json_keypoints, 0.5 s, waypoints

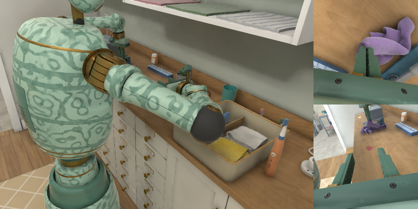R 401 -104 170, 7 99 -14, 100 -7 1, 46. L 464 397 121, 10 -4 -99, -34 94 -7, 3. Base. Camera -200 -855 600, 52 70 -49, 81 -58 3
{"right": {"points": [392.3, -222.8, 186.9, 367.7, -102.0, 169.9, 433.6, -106.6, 170.4]}, "left": {"points": [451.8, 401.4, 240.6, 460.3, 407.6, 120.5, 467.9, 386.5, 122.1]}, "base": [0.0, 0.0, 0.000]}

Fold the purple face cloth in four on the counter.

{"right": {"points": [392.2, -222.8, 187.0, 367.6, -102.0, 169.9, 433.6, -106.6, 170.5]}, "left": {"points": [430.0, 394.0, 270.2, 448.7, 397.6, 151.1, 451.6, 374.7, 153.2]}}
